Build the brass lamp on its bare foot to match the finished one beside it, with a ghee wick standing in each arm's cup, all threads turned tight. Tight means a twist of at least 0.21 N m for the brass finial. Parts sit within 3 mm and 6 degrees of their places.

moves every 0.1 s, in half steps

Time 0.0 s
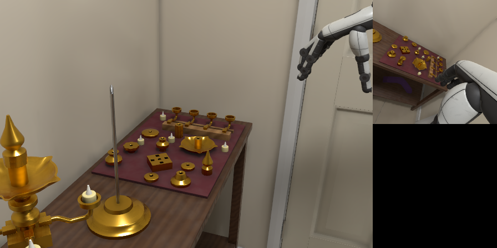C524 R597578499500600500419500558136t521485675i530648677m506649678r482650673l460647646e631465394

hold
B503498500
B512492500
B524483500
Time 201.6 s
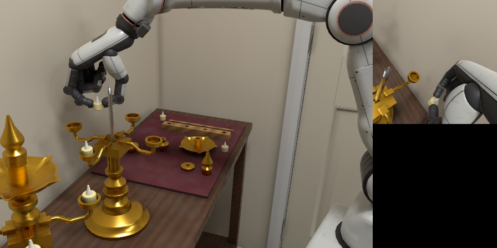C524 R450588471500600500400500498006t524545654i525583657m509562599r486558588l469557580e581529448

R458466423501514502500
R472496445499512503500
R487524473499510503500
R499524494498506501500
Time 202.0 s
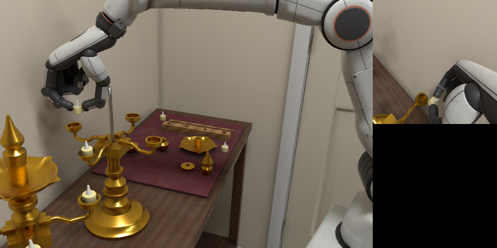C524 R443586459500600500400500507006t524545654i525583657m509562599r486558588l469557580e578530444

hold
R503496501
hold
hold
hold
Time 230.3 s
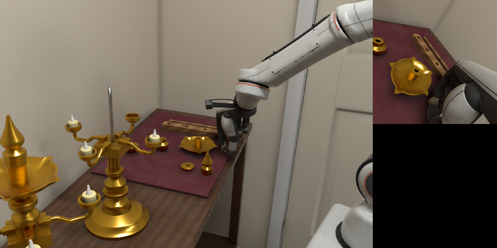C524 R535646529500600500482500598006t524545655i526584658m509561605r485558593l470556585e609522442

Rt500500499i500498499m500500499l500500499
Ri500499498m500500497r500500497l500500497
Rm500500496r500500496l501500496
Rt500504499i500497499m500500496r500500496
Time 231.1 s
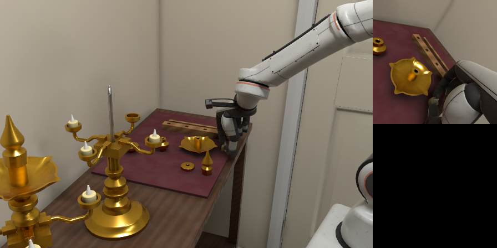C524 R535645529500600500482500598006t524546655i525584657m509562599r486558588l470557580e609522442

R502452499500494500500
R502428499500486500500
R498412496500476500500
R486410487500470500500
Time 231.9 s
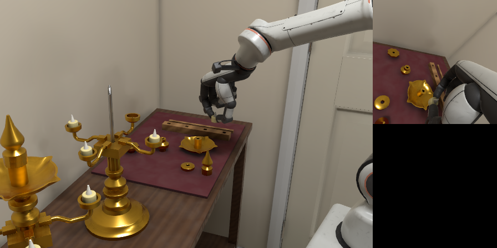C524 R524616519501600501446500584006t524546655i525584657m509562599r486558588l470557580e622522431

R431460435498466501500
R428460434498464501500
R425460434496464502500
R427460433496466502500
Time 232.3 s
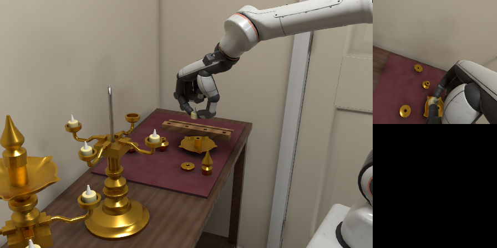C524 R508607505501600501426500567006t524546655i525584657m509562599r486558588l470557580e622522433

R427458433496466502500
R429460436496466502500
R429462436496466502500
R428460434499464503500
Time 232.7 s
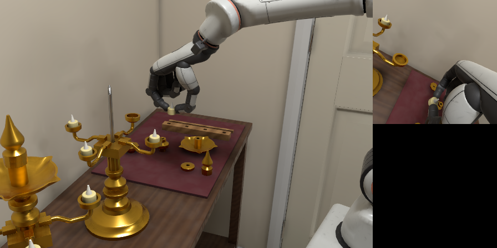C524 R493598491501600501411500546006t524546655i525584657m509562599r486558588l470557580e617522436

R427460433499464503500
R431462435496466502500
R433464439496468502500
R445470450496474502500
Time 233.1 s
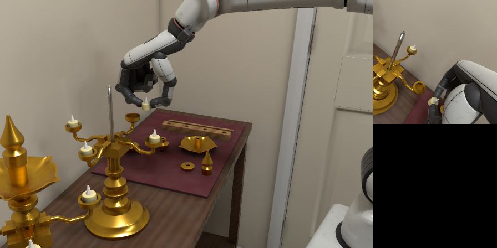C524 R478590477500600501403500523006t524546655i525584657m509562599r486558588l470557580e609522440

R462478464496482502500
R482490483496490502500
R494496494
hold
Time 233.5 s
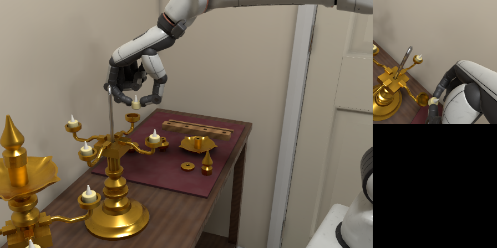C524 R474588474500600500401500516006t524546655i525584657m509562599r486558588l470557580e605522441

hold
hold
R493502488
R488506477
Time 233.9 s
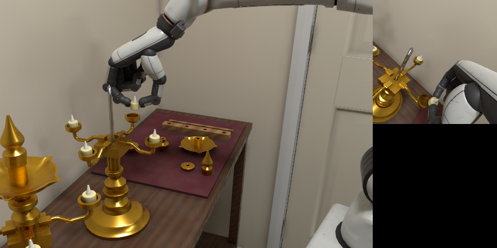C524 R473588472500600500401500517006t524546655i525584657m509562599r486558588l470557580e604522441

R489514479
R495516487498500501500
R499516494
R502514499
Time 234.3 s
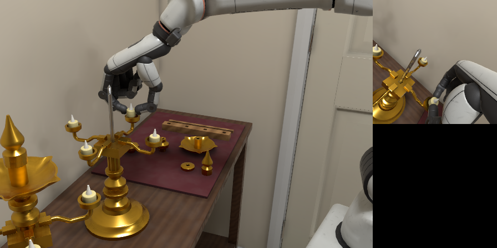C524 R471591469500600499401500517006t524546655i525583657m509562599r486558588l470557580e603522441

hold
R501504502
hold
hold
hold
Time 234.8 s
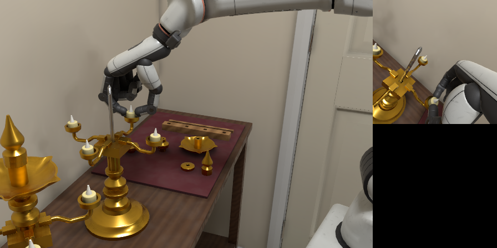C524 R471592470500600499401500517006t524546655i525583657m509562599r486558588l470557580e603523441

Rt500501500i500499500
Rt500499500i500499500
Ri500501500
Rt500498500i500502500
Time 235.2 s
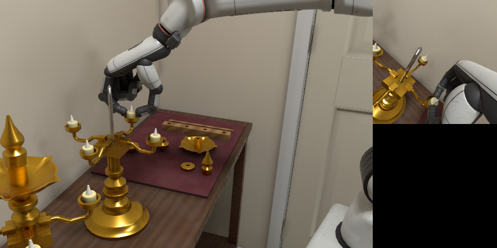C524 R471592470500600499401500517007t524544655i525584657m509562599r486558588l470557580e603523441

Rt500498500i499503500
Rt500497499i499504500
Rt500492500i499512500m500500503r500499502l500499502
Rt499488502i498519500r500500503
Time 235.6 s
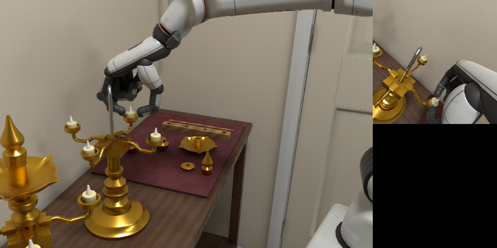C524 R471593470500600499401500517017t524538655i525592656m509561600r486558589l470556581e603523441

Ri497521500m500500503r500500503l500500502
Rt499495500i498509500m500500504r500500503l500500503
Rt500499499i500499501
Rm500500503r500499502
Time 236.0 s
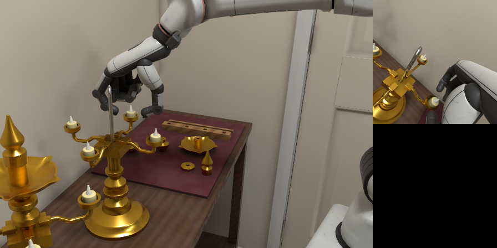C524 R471593470500600499401500517030t523531656i523604657m509561604r486558593l469556584e603523441

R503486501l501500501
R503464501
R506460511500504500500
R511476528496508502500
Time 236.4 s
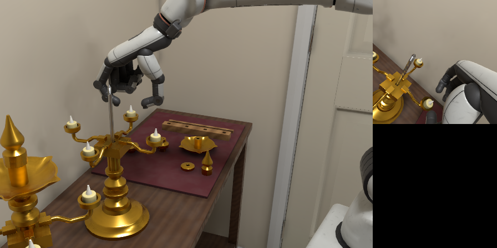C524 R472587471500600499402500519030t523531656i523602658m509561605r486557593l470556585e604522441

R517510548493512504500
R524542565489518506500
R528562576489520506500
R527566579489520506500
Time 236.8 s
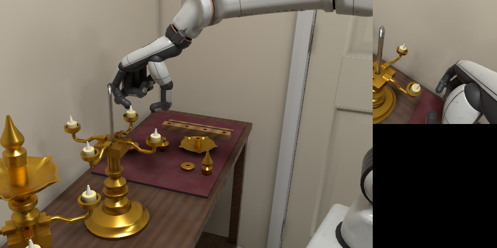C524 R476596485495599491405498531029t523531656i523602658m509561605r486557594l470556585e605522442

R529566578489522506500
R528566576489522506500
R528568576489522506500
R529568578489522506500
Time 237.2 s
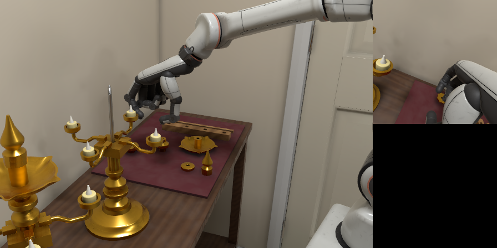C524 R481611501489598483412498547029t523531656i523602658m509561605r486557594l470556585e603523445

R529566578489522506500
R527566574491522505500
R527566574492520507500
R527564574492520507500
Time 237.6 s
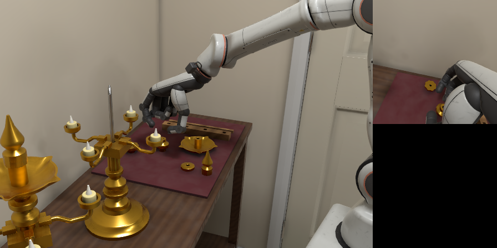C524 R487626518481595477420499560029t523531656i523602658m509561605r486557594l470556585e598524452

R525558566491520505500
R518542545495514503500
R513526527497508504500
R506510511501504502500
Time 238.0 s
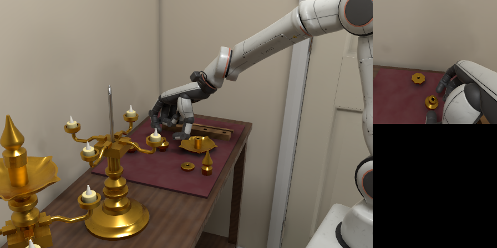C524 R490634527477594474426500567029t523531656i523602658m509561605r486557594l470556585e594527459

hold
hold
hold
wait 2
R501496497
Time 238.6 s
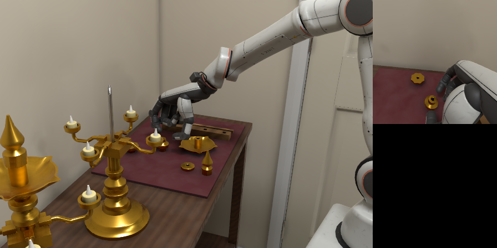C524 R489634527477594475426500567029t523531656i523602658m509561605r486557594l470556585e594527459

hold
hold
hold
R489508504
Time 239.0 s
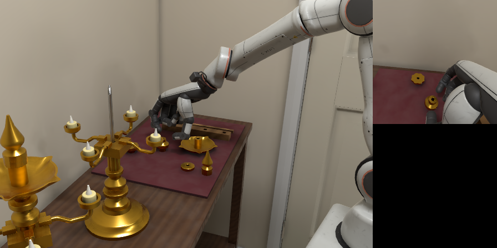C524 R489634527477594475426500567029t523531656i523602658m509561605r486557594l470556585e594527459

R479518507
R482528505
R492534502
R500534500
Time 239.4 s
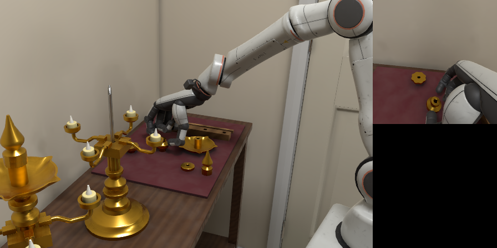C524 R486641528477594475426500567029t523531656i523602658m509561605r486557594l470556585e590529462

R503528501
R503514501
hold
hold
hold
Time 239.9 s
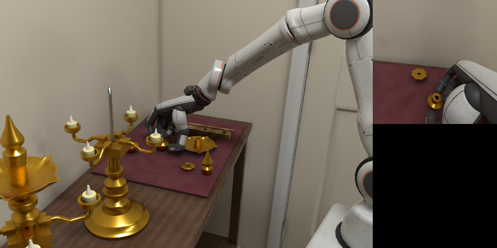C524 R486644528477594475426500567029t523531656i523602658m509561605r486557594l470556585e589529464

R501498497t501506499i501494499
R501500497t501511499i501489499
Rt501511499i501489499
Rt500505500i501490500
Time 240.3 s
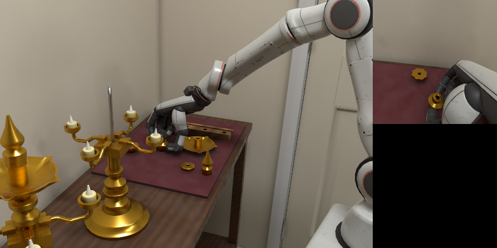C524 R486644527477594475426500567019t524538655i524595657m509561605r486557594l470556585e589529464

Rt500500499i501498499
Rt500505497i501494496m500500496r500501497l500500497
Rt501510496i502491495m500499495r500500496l501500496
Rr500500496
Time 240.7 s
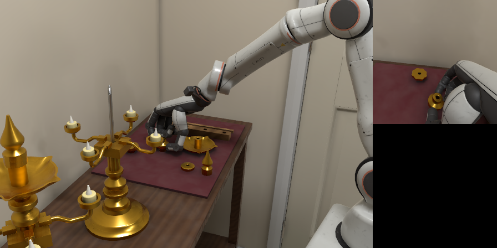C524 R486644527477594475426500567018t524538654i524593656m509561601r486557590l470556582e589530464

Rt501511497i501489496m500500495r500500496l501501496
Ri501489496m500500495r500500496
Rr500501496l501501497
Rm500500496r500501496l500501497
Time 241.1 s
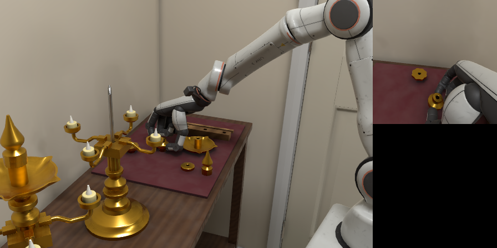C524 R486644528477594475426500567018t524538655i524593656m509561596r486557586l470557578e589530464

Rm500500496r500501496l500501497
hold
Rm500501497r499501497l500501497
hold
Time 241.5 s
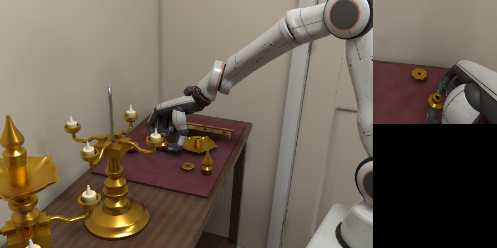C524 R486644528477594475426500567018t524538655i524593656m509562592r486558582l469558574e589529464

R500494500m500502498r499502498l500501498
R497474495500498500500
R492450489500494500500m500502498r500502498
R474432473500484500500
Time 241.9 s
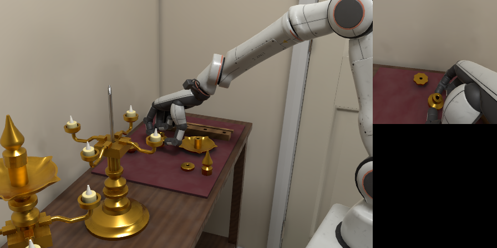C524 R484638526478594474424500565019t523538655i524593656m509564589r486560580l469559573e590529462

R457426455500476500500
R447424445500470500500
R445424441500468500500
R444424439498468501500
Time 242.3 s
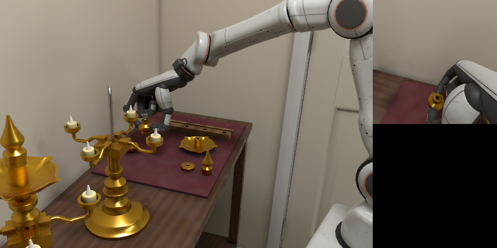C524 R473622514484594471411500546020t523538655i524593656m509564589r486560580l469559573e589528460

R446424438498468501500
R450422438498466501500
R455420434498466501500
R462420430498466501500
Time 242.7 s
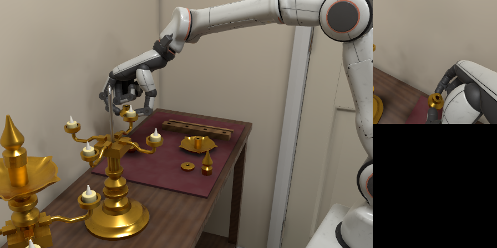C524 R463605500493594468403500523020t523538655i524593656m509564589r486560580l469559573e584530459

R467422427496466502500
R475422425496466502500
R483422423498466501500
R494422421498466501500
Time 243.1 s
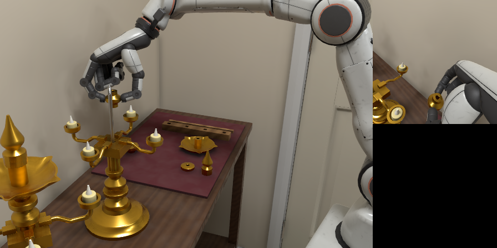C524 R458589483501595467400500498020t523538655i524593656m509564589r486560580l469559573e580531459

R500424420498468501500
R502424417497468499500
R504424416497466499500
R505428417497466499500
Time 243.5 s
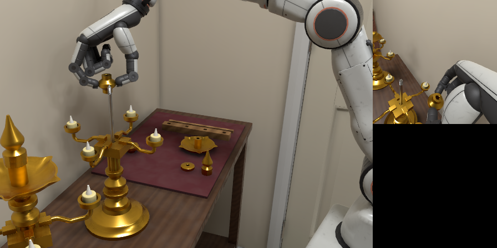C524 R459573465509595469404500474020t523538655i524593656m509564589r486560580l469559573e576532457

R507428421496468500500
R506440435496474500500t503511496i502490496
R506458456497482499500
R504478477
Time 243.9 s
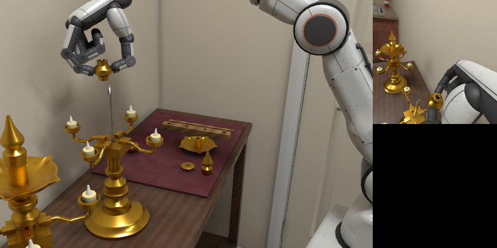C524 R460562453514594470409500458019t525538654i524593656m509564589r486560580l469559573e570535456

hold
R503498501
hold
hold
hold
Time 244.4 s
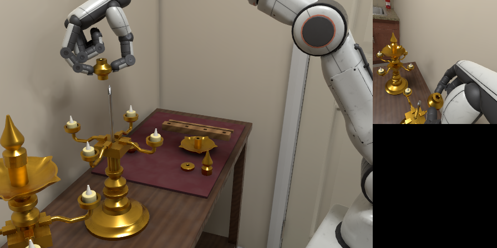C524 R460562453515594469409500458019t525538654i525593657m509564589r486560580l469559573e569536456

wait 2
R504498503
hold
R505496502
hold
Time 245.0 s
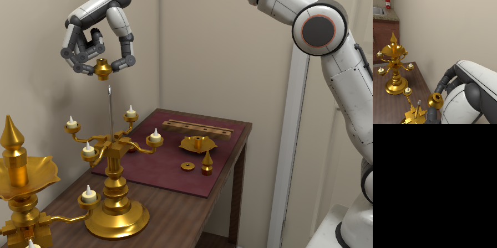C524 R460562453515594469409500458019t525538654i525593657m509564589r486560580l469559573e569536456

hold
R513494477498500505500
R522492456496500509500t500511497
R524496457495500507500
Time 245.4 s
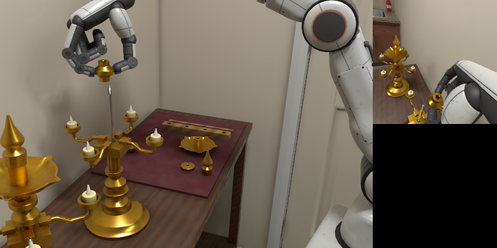C524 R462562448512594467409497458019t525538654i525593657m509564589r486560580l469559573e575532453

R518506474496500505500
R509516491
R504514498
R502510499
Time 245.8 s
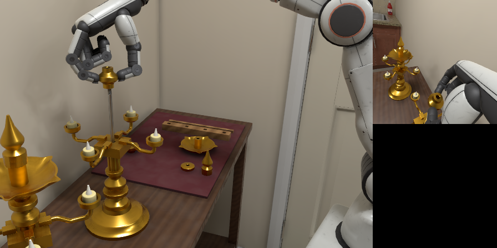C524 R464564445510593466410494458019t524538654i525593656m509564589r486560580l469559573e580530451

hold
hold
hold
R501486502
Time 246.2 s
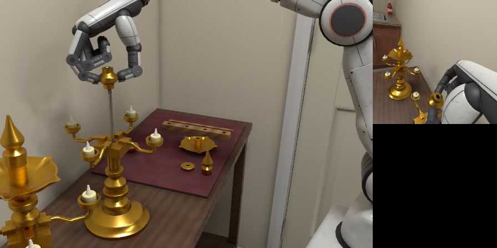C524 R464565445510593466410494458019t524538654i525593656m509564589r486560580l469559573e580530451

R498468505
R491454525
R483456544
R484492538
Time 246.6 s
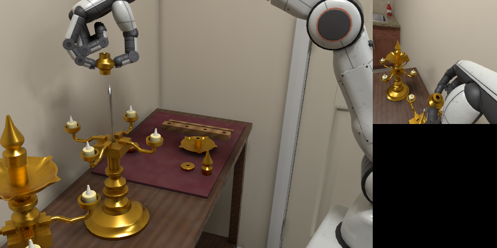C524 R461557449510594466410494458019t524538655i525593657m509564589r486560580l469559573e574533454

R494526519
R503524505
R504504503501500502500
R503496501
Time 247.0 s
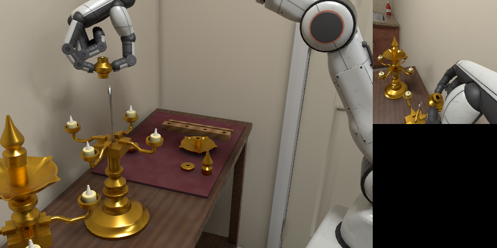C524 R460561452510593466410494458019t524538655i525593657m509564589r486560580l469559573e573534455

hold
hold
hold
R514496479
R523498458498500501500
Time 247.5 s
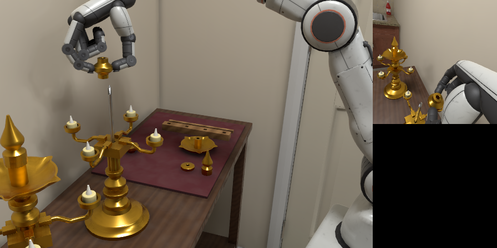C524 R461561451510593466410494458019t524538655i525593657m509564589r486560580l469559573e574533454

R523502458
R515510478
R507516492
R504516498
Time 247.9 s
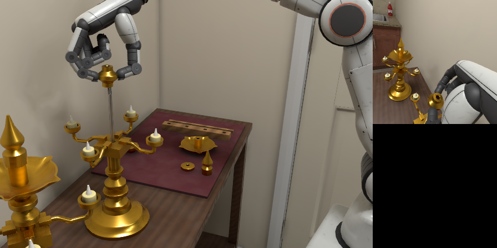C524 R464564444509593465410493458019t524538654i525593656m509564589r486560580l469559573e580530451

hold
hold
R500504500
hold
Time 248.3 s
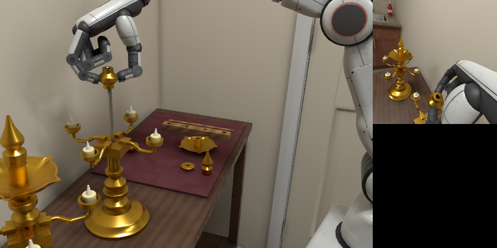C524 R464564444509593465410493458019t524538654i525593656m509564589r486560580l469559573e580529450

R500502500
R501486502
R498468505
R491454525
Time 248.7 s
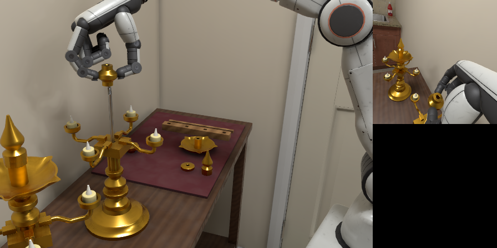C524 R463562445509593465410493458019t524538655i525593657m509564589r486560580l469559573e579530451

R484458543
R486494537
R494524519
R501524506
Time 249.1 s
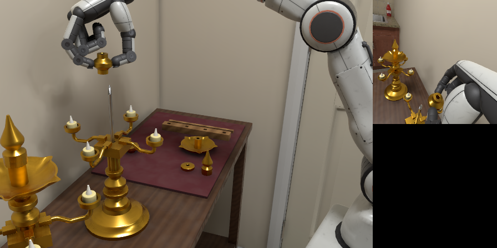C524 R460560451510593465410494458019t524538655i525593657m509564589r486560580l469559573e573534455

hold
hold
hold
hold
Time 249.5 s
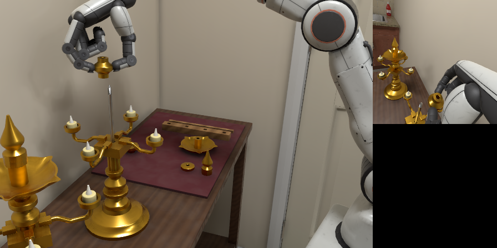C524 R460561452509593465410493458019t524538655i525593657m509564589r486560580l469559573e574533455

R514498479
R522500461
R520504462t502511497
R514510479500500500500
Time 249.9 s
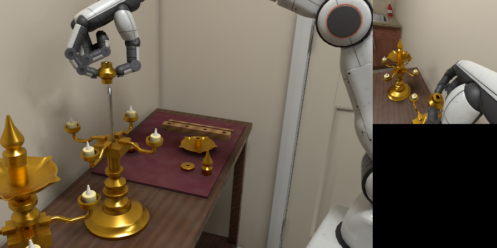C524 R463562445509593465410493458019t524538655i525593657m509564589r486560580l469559573e579530451

R507514492
R504514498
R503508501
hold
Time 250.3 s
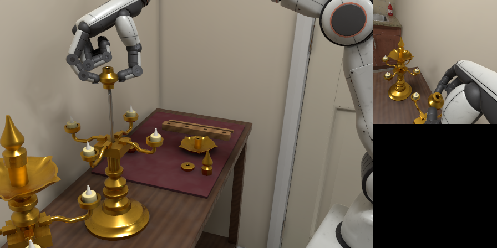C524 R464564444509593465410493458019t525538654i525593656m509564589r486560580l469559573e580529451

hold
R503504501
R505504502
R504504503
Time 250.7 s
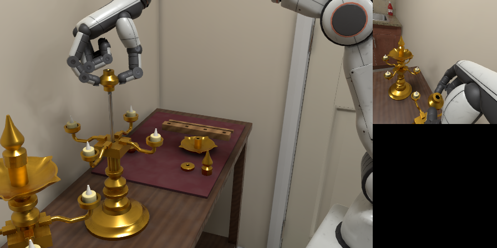C524 R464566444510593465410493458019t524538655i525593656m509564589r486560580l469559573e580529450

R503502501
R503504501
R504504500
hold
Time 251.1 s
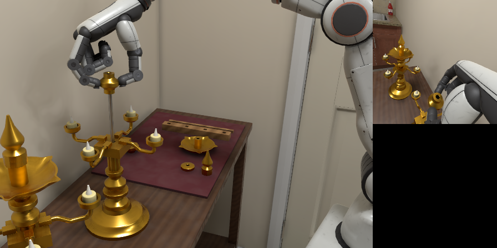C524 R464567444510593465410493457019t524538655i525593657m509564589r486560580l469559573e581529450

R503498501
hold
hold
R503522501
R503550501
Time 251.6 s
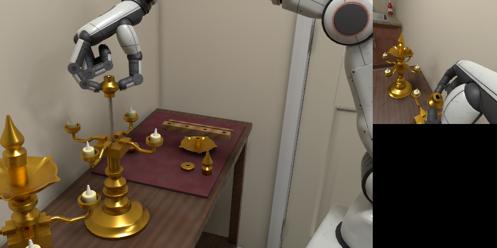C524 R464571445510593465410493458019t524538655i525593656m509564589r486560580l469559573e581529450

R503576501
R503586501
R503586501
R503572501
